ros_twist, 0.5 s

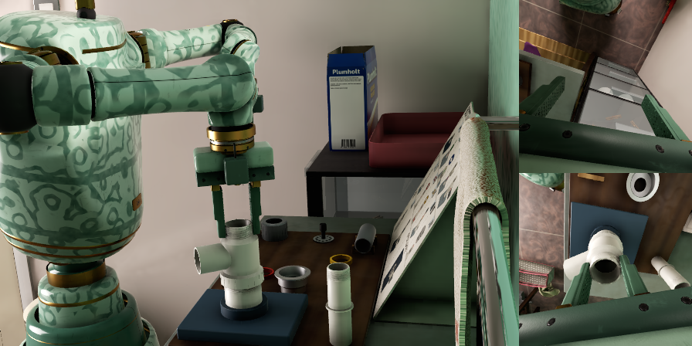R 447 -403 167, 0 0 -100, 96 27 0, 40. L 364 192 153, 0 0 -100, 0 100 0, 110. Base. Camera 634 -1375 514, -15 95 -26, 99 14 -6

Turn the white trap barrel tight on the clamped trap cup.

right_twist: {linear: {x: 0.002, y: 0.002, z: 0.000}, angular: {x: 0.00, y: 0.00, z: 0.01}}
right_gripper: {position: 0.052}
left_twist: {linear: {x: 0.000, y: 0.000, z: 0.000}, angular: {x: 0.00, y: 0.00, z: 0.00}}
left_gripper: {position: 0.110}
cmd_vel: {linear: {x: 0.000, y: 0.000}, angular: {z: 0.000}}
